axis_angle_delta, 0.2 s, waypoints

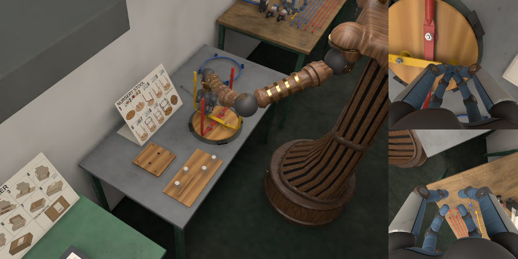R 539 -487 388, 0 0 -100, 43 -90 0, 40, tips 0 -30 179, 30 0 179, 0 30 179, -29 0 178. L 683 344 69, 0 0 -100, 58 81 0, 5, tips 0 11 178, 12 2 179, 3 -13 180, -12 -2 178. Base. Camera -42 1617 1579, 35 -55 -75, -84 -54 1

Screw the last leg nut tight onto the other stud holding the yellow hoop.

right position: 0.0 0.0 0.0; gripper: 4.0; index: 0.0 0.0 0.0; middle: 0.0 0.0 0.0; ring: 0.0 0.0 0.0
left position: 0.0 0.0 -0.3; rotation: 0.00 0.00 -1.00 24.0; gripper: 0.5; thumb: 0.0 0.2 0.2; index: 0.0 -0.3 -0.1; middle: -0.5 0.1 -0.2; ring: -0.1 0.4 0.1
base: 0.0 0.0 0.0
